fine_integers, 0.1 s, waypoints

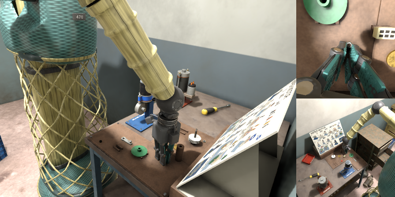R 732 -33 18, 0 0 -100, 26 97 0, 9. Base. Camera 1003 -466 490, -57 69 -43, 75 66 6
73221,-3299,1822,-4122,-31126,-38,907,0,0,0

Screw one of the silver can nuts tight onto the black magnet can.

73221,-3299,2822,-3918,-31224,-40,17,-45,0,4
